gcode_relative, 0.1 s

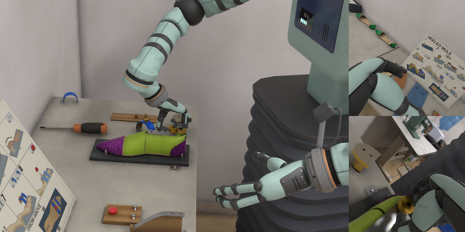R 328 -197 81, 0 1 -100, -100 -1 0, 20, tips 13 17 91, 14 62 92, 5 36 62. L 353 343 312, 40 -84 -36, -80 -51 31, 81, tips 13 10 103, 18 -89 104, 3 -89 105. Base. Camera 624 959 769, -22 -85 -47, -97 23 5

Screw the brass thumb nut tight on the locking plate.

T1 G91 G1 X-0.2 Y-0.4 Z-0.2 A0.0 B-0.2 C8.7 S15.1
T1 M100 (thumb) 0.5 2.4 0.0
T1 M100 (index) 0.0 -2.5 0.0
